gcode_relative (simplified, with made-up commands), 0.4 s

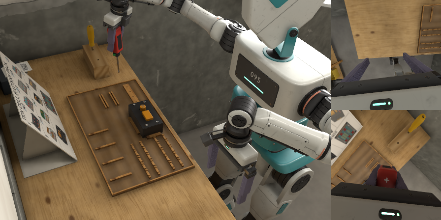R 410 -545 227, 9 -14 -99, -86 -50 0, 42. L 441 251 261, 0 0 -100, 0 -100 0, 128. Base. Camera 975 753 1154, -40 -62 -67, -86 50 5

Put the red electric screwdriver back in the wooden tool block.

T1 G91 G1 X13.0 Y-106.3 Z-0.6 A-1.9 B-0.8 C-24.8 S31.9
